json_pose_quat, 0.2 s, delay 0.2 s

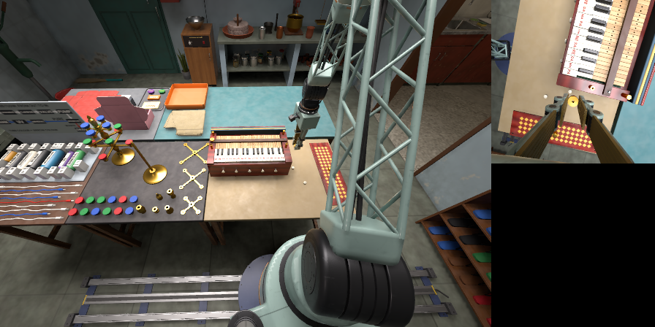R 636 -286 230, -1 -1 -100, 99 -16 -1, 26. Base. Camera 50 190 1000, 56 -17 -81, -28 -96 0
{"arm": {"position": [0.636, -0.286, 0.230], "rotation": [0.000, -0.761, -0.649, 0.007], "gripper": 0.026}, "base": [0.000, 0.000, 0.000]}

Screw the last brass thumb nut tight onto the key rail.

{"arm": {"position": [0.724, -0.275, 0.250], "rotation": [-0.001, -0.742, -0.670, -0.002], "gripper": 0.015}}
